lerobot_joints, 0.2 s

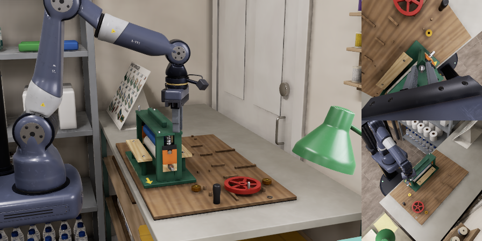R joints 9 21 89 1 70 21, 464 -61 1072, 0 1 -100, -50 -87 -1, 22. Torso joints 531. Base. Camera 111 -1284 1415, 28 93 -25, 96 -29 -1
{"j1.pos": 9.0, "j2.pos": 21.0, "j3.pos": 88.8, "j4.pos": 0.7, "j5.pos": 70.4, "j6.pos": 20.8, "grip.pos": 20, "t1.pos": 531.5, "forward.pos": 0.0, "left.pos": 0.0, "turn_left.pos": 0.0}

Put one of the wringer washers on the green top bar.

{"j1.pos": 8.9, "j2.pos": 20.1, "j3.pos": 87.5, "j4.pos": 0.7, "j5.pos": 72.7, "j6.pos": 20.8, "grip.pos": 20, "t1.pos": 531.5, "forward.pos": 0.0, "left.pos": -0.1, "turn_left.pos": 0.0}
